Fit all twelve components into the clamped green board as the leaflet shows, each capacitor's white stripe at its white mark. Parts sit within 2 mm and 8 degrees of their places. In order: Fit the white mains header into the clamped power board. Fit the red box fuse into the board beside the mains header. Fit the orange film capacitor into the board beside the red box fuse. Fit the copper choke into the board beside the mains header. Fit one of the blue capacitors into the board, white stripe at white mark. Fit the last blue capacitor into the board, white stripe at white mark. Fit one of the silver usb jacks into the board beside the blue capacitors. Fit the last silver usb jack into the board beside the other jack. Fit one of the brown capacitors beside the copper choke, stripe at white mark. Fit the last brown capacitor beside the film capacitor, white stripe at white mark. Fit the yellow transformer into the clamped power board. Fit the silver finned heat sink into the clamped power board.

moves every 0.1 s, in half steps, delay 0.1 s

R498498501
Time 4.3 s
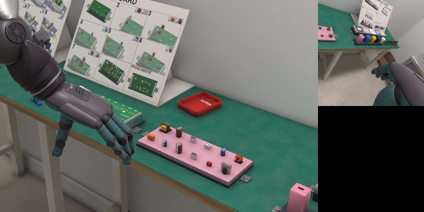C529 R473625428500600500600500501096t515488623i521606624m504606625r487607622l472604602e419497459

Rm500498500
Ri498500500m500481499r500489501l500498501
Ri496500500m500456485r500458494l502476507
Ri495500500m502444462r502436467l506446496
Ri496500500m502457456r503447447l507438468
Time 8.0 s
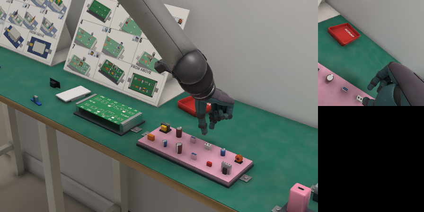C529 R532668520499600499564501577007t515531625i516562625m506544574r490540566l479539560e466544491

R500512500
R500508500
R499504498
hold
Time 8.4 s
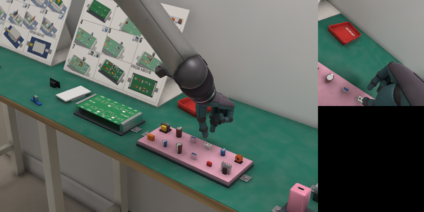C529 R532671521500600500563500577007t515531625i516562625m506544574r490540566l479539560e467547491

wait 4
R495498498
hold
R495496498
hold
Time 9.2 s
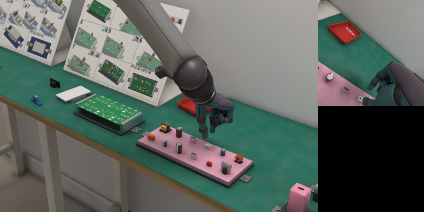C529 R532671521500600500563500577007t515531625i516562625m506544574r490540566l479539560e467547490

hold
hold
R499516492
R501532487500498500500
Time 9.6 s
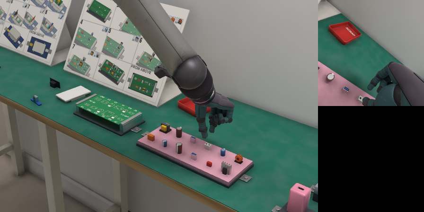C529 R532671521500600500563500577007t515531625i516562625m506544574r490540566l479539560e467547490

R499542487
R499542492
R498532496
R499524498
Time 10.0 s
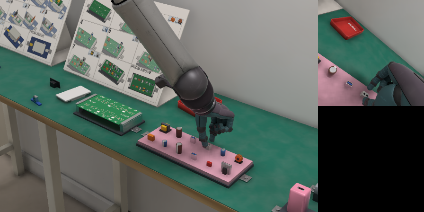C529 R532678519500600500562500578007t515531625i516562625m506544574r490540566l479539560e468552489

R499514498
R499508498
R497504499
R497504497e501506493
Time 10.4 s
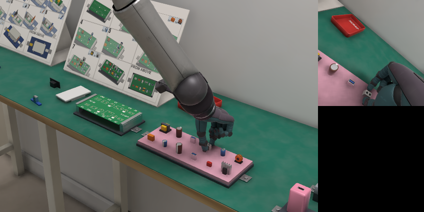C529 R532680519500600500563500578007t515531625i516562625m506544574r490540566l479539560e469555489

Re503508492
hold
hold
hold
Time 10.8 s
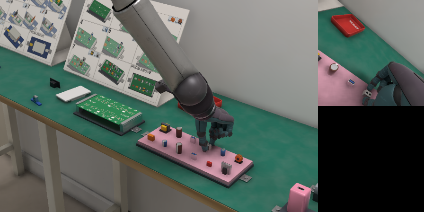C529 R532680519500600500563500578007t515531624i516562625m506544574r490540566l479539560e469555488

R497500497i499502500
R495496498
R495494498
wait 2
Ri500499500
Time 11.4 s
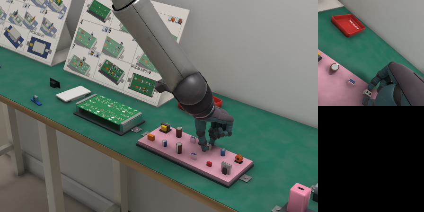C529 R532680519500600500563500578007t515531625i515563625m506544574r490540566l479539560e469554488

Rt500506500i500496500
hold
Ri501495500
Rt500505500i501495500
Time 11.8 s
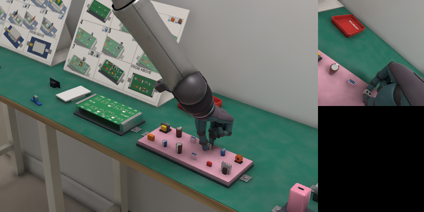C529 R532679519500600500563500578001t515536625i516560625m506544574r490540566l479539560e469554488

Rt500501500i500498500
Rt500503499i500498499m500500499r500500499l500500499
R497498499m500500497r500500498l500500498
R497486499t501506498i501496499r500500497
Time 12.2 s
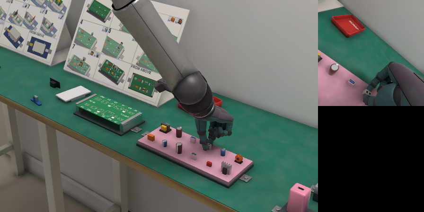C529 R532679519500600500563500578000t515536625i516559626m506544574r490540566l479539559e469554488

R496472500m500500497l500500498
R490454506
R474446515
R452454535
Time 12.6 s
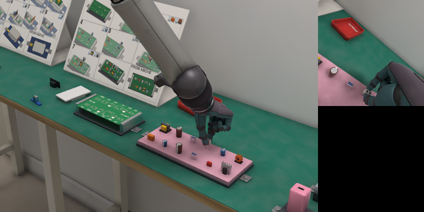C529 R531675520500600500563500578000t515537624i516559626m506544571r490540563l478539557e468551488

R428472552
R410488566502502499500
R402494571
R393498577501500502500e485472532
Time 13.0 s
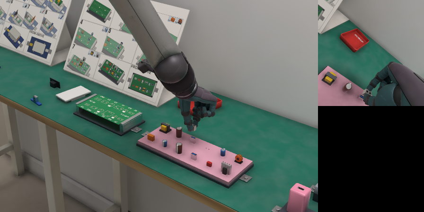C529 R520670529501600500563499578000t515537624i516559626m506544571r490540563l478539557e466542487

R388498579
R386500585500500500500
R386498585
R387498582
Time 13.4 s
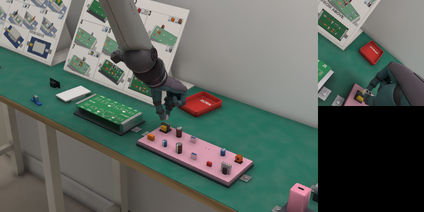C529 R502670542500600501563500578000t515537624i516559626m506544571r490540563l478539557e462537498

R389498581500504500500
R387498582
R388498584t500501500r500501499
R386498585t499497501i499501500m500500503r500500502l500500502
